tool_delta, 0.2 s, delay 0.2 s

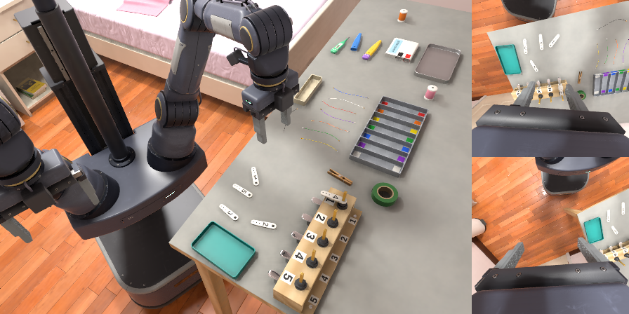R -348 524 326, 0 100 0, 81 0 58, 110. L 35 561 542, 5 100 -4, 74 -1 67, 62. Base. Camera 827, -6 77 64, 100 8 0

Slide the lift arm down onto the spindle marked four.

R500500500500500500500 L421541562498489484476 B500500500
